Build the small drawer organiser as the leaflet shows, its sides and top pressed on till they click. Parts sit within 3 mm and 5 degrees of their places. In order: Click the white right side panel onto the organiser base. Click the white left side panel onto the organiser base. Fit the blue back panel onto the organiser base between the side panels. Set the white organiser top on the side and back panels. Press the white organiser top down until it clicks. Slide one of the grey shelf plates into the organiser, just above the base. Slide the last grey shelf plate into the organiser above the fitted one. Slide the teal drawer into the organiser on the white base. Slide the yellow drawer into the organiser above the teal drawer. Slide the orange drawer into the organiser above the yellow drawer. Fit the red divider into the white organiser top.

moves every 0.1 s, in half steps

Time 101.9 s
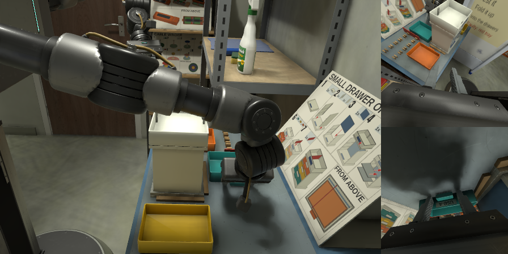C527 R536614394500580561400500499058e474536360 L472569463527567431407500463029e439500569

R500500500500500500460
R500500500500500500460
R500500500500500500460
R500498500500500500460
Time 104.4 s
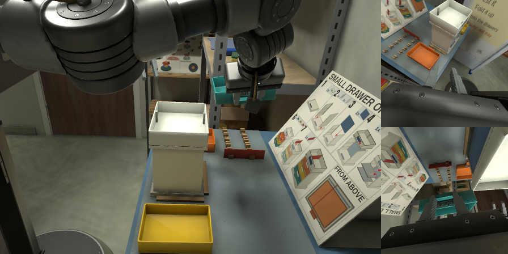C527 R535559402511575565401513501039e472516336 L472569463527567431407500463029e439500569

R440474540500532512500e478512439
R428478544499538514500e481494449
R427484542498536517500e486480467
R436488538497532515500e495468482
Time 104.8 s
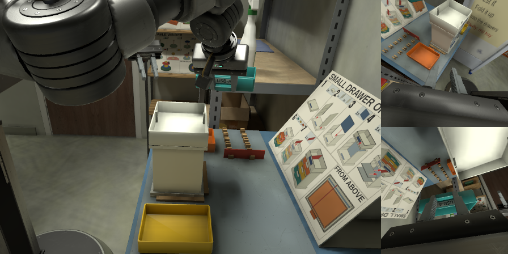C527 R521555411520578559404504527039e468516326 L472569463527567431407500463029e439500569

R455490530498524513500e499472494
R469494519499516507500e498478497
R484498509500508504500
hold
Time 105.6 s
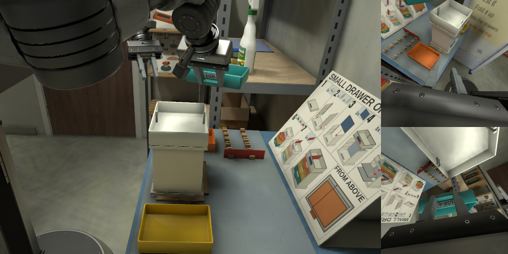C527 R516554414522580556407500537039e468511325 L472569463527567431407500463029e439500569

B496500489
R499498498 B490500475
B484501461
R495496491 B479501451
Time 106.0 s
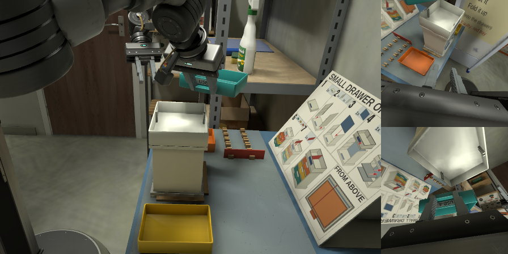C527 R509554399528580554411500546039e455511317 L470569453520567428404499473029e446500562

L494496494 B475501443
B472501437
R497498502 L498500501 B472501434
B472501433
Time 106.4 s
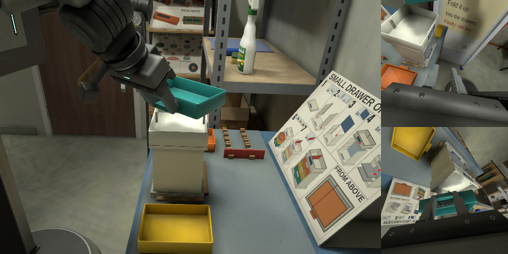C527 R487554371538580547422500563039e420511302 L460569432505567426400500493029e459500544

L500500500 B474501436
B477501443
B481501451
B486500465
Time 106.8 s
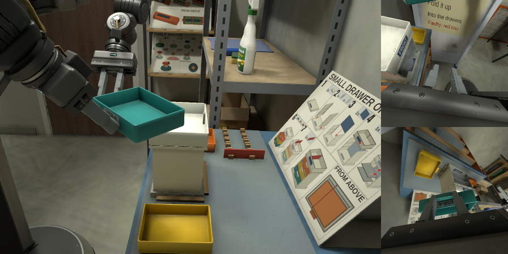C527 R467554354545579541433500574039e386511295 L450568417494567426400500508029e468500526

R505500504 B491500478
L505502504
R505500504 L505502504
R504502503
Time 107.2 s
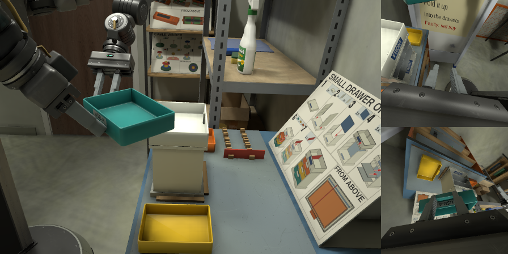C527 R463554352546580539435500576039e379511295 L448569415492567426401500511029e468500523

L500500500
hold
hold
R500498500
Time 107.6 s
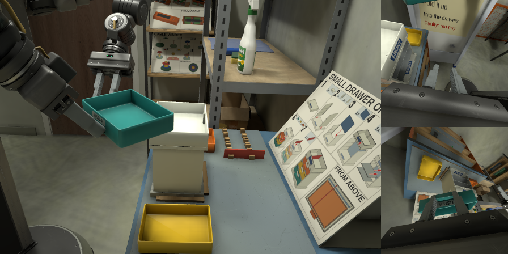C527 R463554351546580539436500577039e379511295 L447569415491567426401500512029e469500523

hold
hold
hold
R493504504497504499500 L509500509
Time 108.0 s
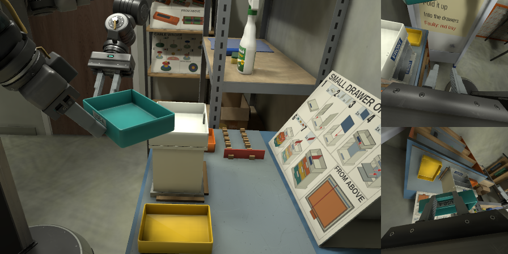C527 R463554351546580539436500577039e379511295 L448569415491567426401500512029e469500523

R487512510494508497500 L524500519499500498500
R478524519490514494500 L547500536500498496500
R472532527484518493500 L567498550500494496500
R464542534482524492500e512502509 L581498563501488497500
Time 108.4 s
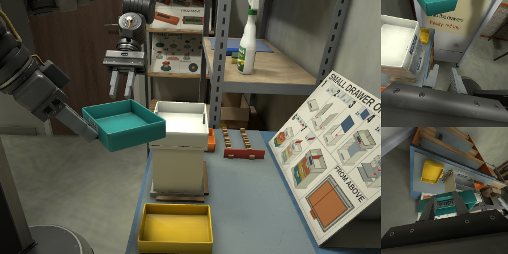C527 R458559355553581526445510583039e379513295 L458569423495567426400502509029e465501532

R461548540482526492500e527482519 L588500568500482500500
R459552546486526492500e541468532 L592500570501478502500
R462556551493524495500e547466543 L592500570501476502500
R465566561505522502500e552486549 L587500566501476502500
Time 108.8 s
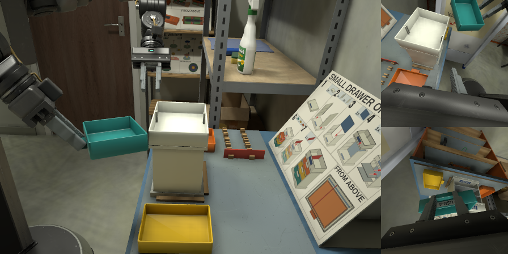C527 R450571365560579509462519591039e386509301 L477569437506567426400501493029e456504545

R470572569516520507500e552520549 L579500557501476502500
R476574573524514510500e536552535 L556500540500482500500
R482576574528512510500e523574529 L537500525500488500500e489502513
R489574575527514508500 L517498511500494500500e495492507
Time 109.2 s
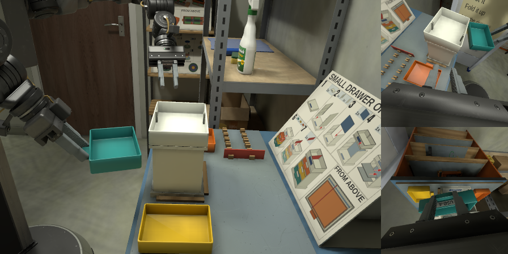C527 R446586380556581516472501596039e394517309 L488568445513567427402500482029e452506550

R492574576521520504500 L505496502e502488499
R495580574510526501500
R500574571499528498500
R503568563494526497500
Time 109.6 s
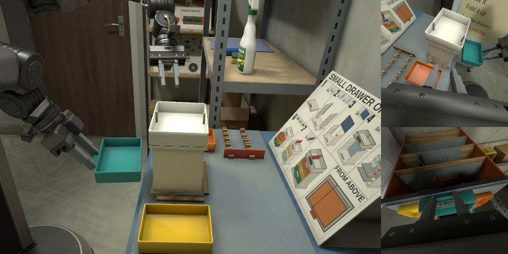C527 R445602395558581510490496599039e403531325 L488569445514567427402500482029e452505550

R506552547491524496500e550518612
R509536529494518497500e534504586
R516522516495510498500e516508550
R522512506
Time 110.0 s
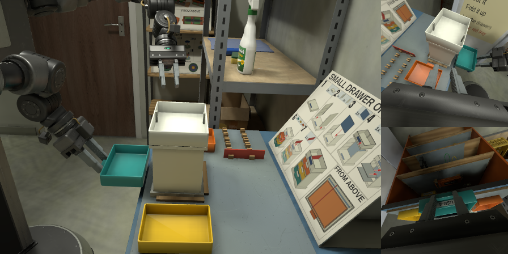C527 R448609401560580500501500600039e410534342 L488568445514567427402500482029e452505550

R524506503500502500500
R516500500
hold
hold
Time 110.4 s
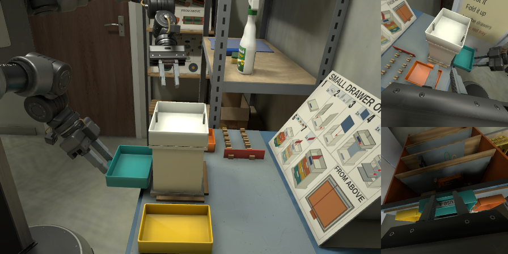C527 R451610401560580499501500600039e410535342 L488569445514567427402500482029e452505550

hold
R499500498
R502500499
R506498499
R509496500499500498500
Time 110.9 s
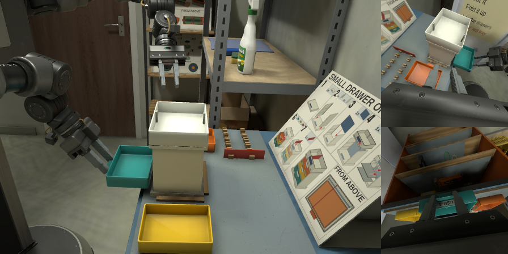C527 R452610401560580499501500600039e410535342 L488568445514567427402500482029e452505550

R512498500
R512500500
R511500499
R511498499
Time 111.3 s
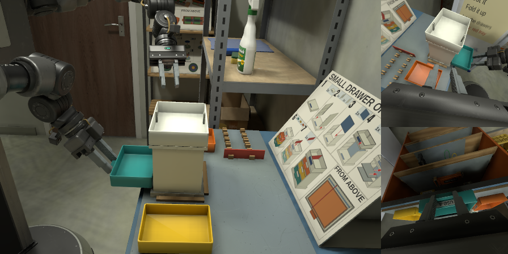C527 R454610401560580499501500600039e410535342 L488568445514567427402500482029e452505550

R512498500
hold
R503500501
hold
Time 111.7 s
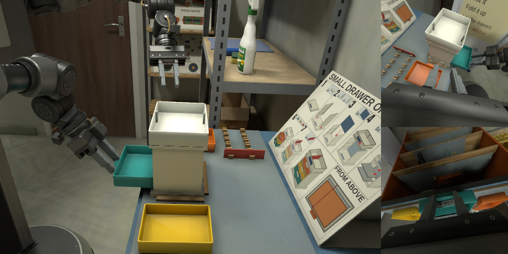C527 R456609401560580499501500600039e410535342 L488568445514567427402500482029e452505550

hold
hold
R511498499
R525498500
R540498498 L500500500
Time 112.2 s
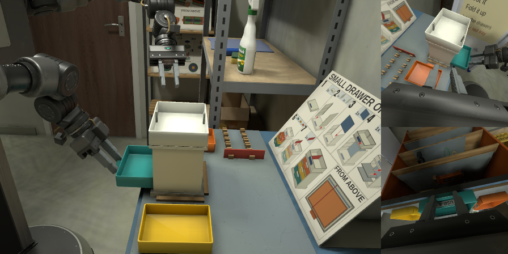C527 R458609401560580499501500600039e410535342 L488568445514567427402500482029e452505550

R548500501
R553500500e506490506
R555498499e507488508
R555498499e507490512
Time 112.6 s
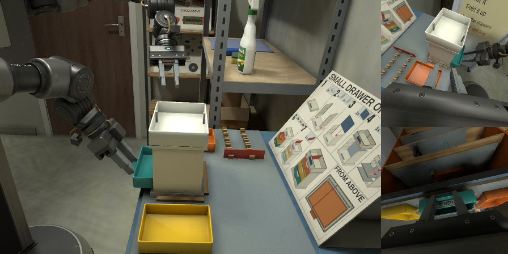C527 R469610401560580499501500600039e411533344 L489569445514567427402500482029e452505550

R552498499
R543498499
R532498500
R521502500
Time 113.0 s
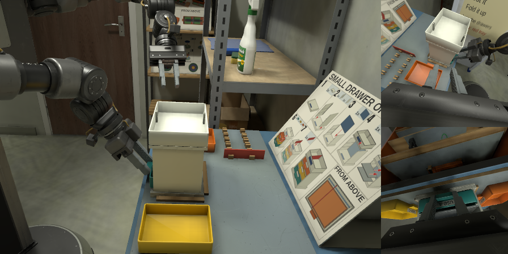C527 R478609401560580499501500600039e412532347 L489569445514567427402500482029e452505550

R513502499
R506502499
R502500499
hold
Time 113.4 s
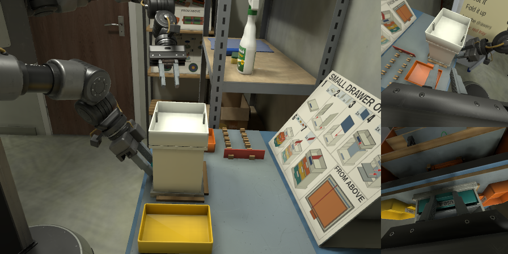C527 R480610401560580499501500600039e412533348 L489569445514567427402500482029e452505550

hold
R500500500500500500517
hold
hold
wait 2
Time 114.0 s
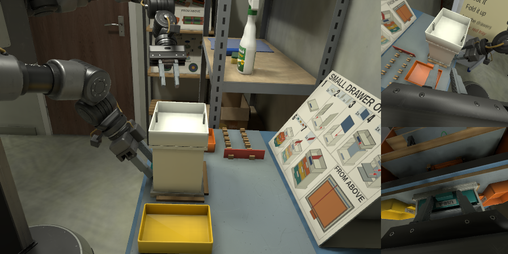C527 R480610401560580499501500600056e412533348 L488569445514567427402500482029e452505550

hold
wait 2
R490488499
R481474499
R471460498
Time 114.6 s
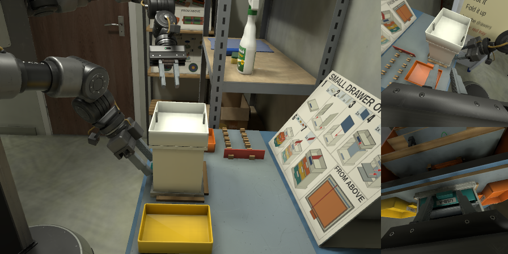C527 R478608401560580499501500600056e412532347 L489569445514567427402500482029e452505550

R465454499498498501500e502468487
R473462497496494500500
R482474492493492499497
R491486484488486500500
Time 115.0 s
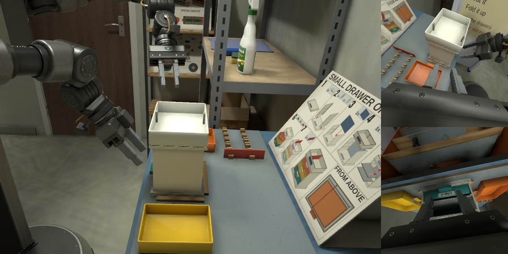C527 R473600400561580499497503600056e412526344 L488568445514567427402500482029e452505550

R496488477482478501500
R498488471478468501497
R497486465472464499494
R495486462468460500500
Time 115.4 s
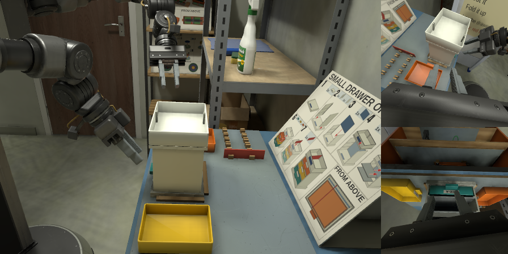C527 R472598394561579499477519596047e411521339 L489569445514567427402500482029e452505550

R497486461468458500496e493458472
R497486458466458501500
R498486460468458500497
R498488460468458500500
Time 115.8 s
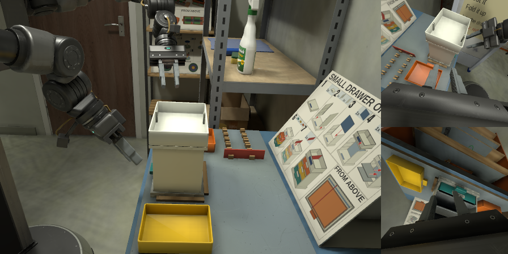C527 R472595387561579498454537580040e409513333 L488568445514567427402500482029e452505550

R501488461468458500497
R503490460465458499500
R505490460465458499497e491466484
R505492460465460499500e490468485
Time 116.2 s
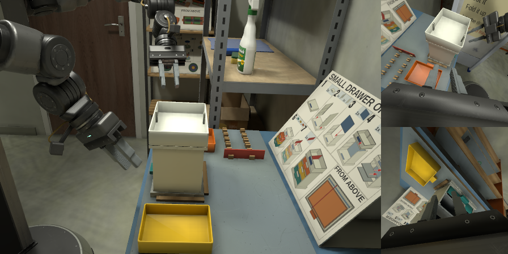C527 R472593378562578498432555547034e407507329 L488569445514567427402500482029e452505550

R510492460467460498497e489470483
R511494462467458498500
R513496461465458499497
R512496459465460499500
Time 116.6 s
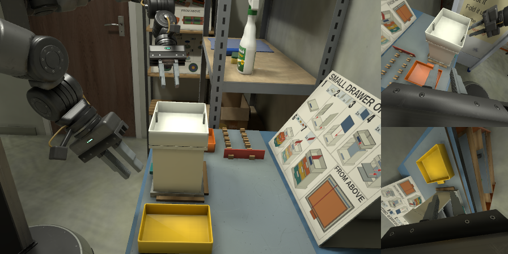C527 R474591371564577498424563515028e405502326 L488568445514567427402500482029e452505550

R514496463465460499497
R515496462464458497500
R516498464466458496500e487502477
R516500464466460496500e485510474
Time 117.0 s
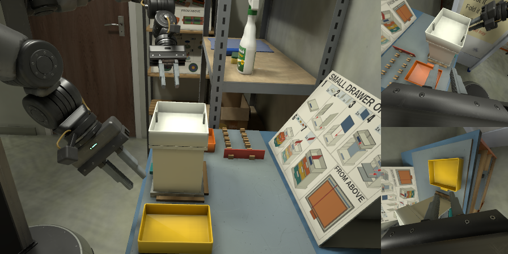C527 R477591362566575497427562472025e402499322 L489569445514567427402500482029e452505550

R518502463464460497496e485516474
R519502464464460497500e487514477
R519504469465460499500e487520477
R521506468464460497500e490516483
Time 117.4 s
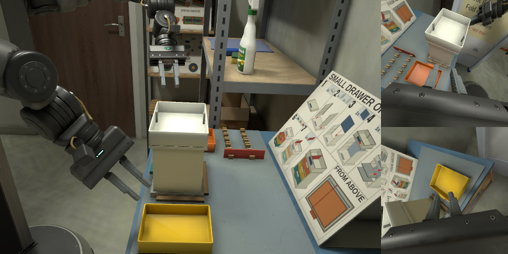C527 R481591354567574498441552437021e400502318 L488568445514567427402500482029e452505550

R521508468464460497500e490520483
R522508470464460497500e493516488
R523510471464460497500e493522488
R524512473464460497500e495522491
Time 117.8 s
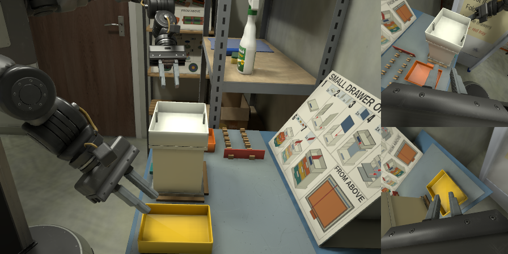C527 R485593349569572498461535415021e398506315 L488569445514567427402500482029e452505550

R524512473465460499500e499522494
R522512474467462498500e499522494
R521510477470466496500e496522493
R515510482476474497500e501518497
